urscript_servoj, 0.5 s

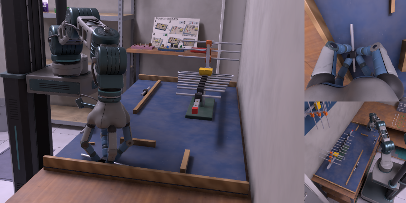R joints 73 -21 64 47 7 68 -87, 425 -595 29, -2 -5 -100, 88 48 -4, 25, tips 0 -28 157, 18 0 153, 0 16 153, -26 0 156. Torso joints 584. Base. Camera 696 -1388 445, -18 94 -29, 98 20 3
servoj([1.2708, -0.3639, 1.1174, 0.8164, 0.1159, 1.1794, -1.5148])
rq_move(215)
set_thumb([0.000, -0.028, 0.157])
set_index([0.018, 0.000, 0.153])
set_middle([0.000, 0.016, 0.153])
set_ring([-0.026, 0.000, 0.156])
set_torso([0.584])
set_base([0.000, 0.000, 0.0000])

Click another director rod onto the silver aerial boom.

servoj([1.2842, -0.3783, 1.1011, 0.8136, 0.1100, 1.1975, -1.5045])
rq_move(240)
set_thumb([0.000, -0.021, 0.155])
set_index([0.017, 0.000, 0.153])
set_middle([0.000, 0.015, 0.153])
set_ring([-0.016, 0.000, 0.153])
set_base([0.000, 0.000, 0.0004])
